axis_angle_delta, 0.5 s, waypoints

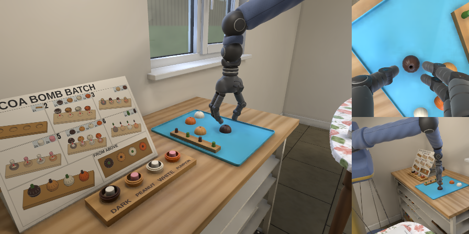R 745 -219 70, 0 0 -100, 35 94 0, 48, tips 0 -36 177, 15 34 178, -15 34 178. Base. Camera 173 450 415, 76 -54 -37, -58 -81 -1

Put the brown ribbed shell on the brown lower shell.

position: 0.2 0.0 -3.6; rotation: 0.25 -0.96 -0.13 0.2; gripper: 4.8; thumb: 0.0 0.0 0.0; index: 0.0 0.0 0.0; middle: 0.0 0.0 0.0
base: 0.0 0.0 0.0
